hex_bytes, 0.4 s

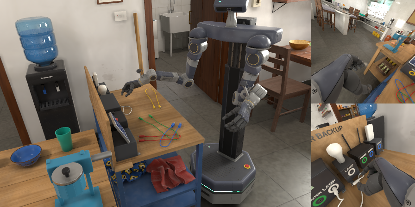R -261 728 1557, -53 63 -56, -74 -1 68, 14, tips 15 27 124, 15 67 126, 7 44 74, -10 41 65, -21 39 60. L 319 666 1038, -82 57 3, 4 0 100, 60, tips 15 -9 125, 21 -84 126, 4 -85 125, -12 -85 122, -28 -87 109. Base. Camera 815, -3 46 89, 100 6 0

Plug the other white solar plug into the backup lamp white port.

7AA8CF9D4B6E7A851EDD58018158078008008008008008008047F280A8008008008038058028008008005FD800800800800800800800800800800800800800800800800800800
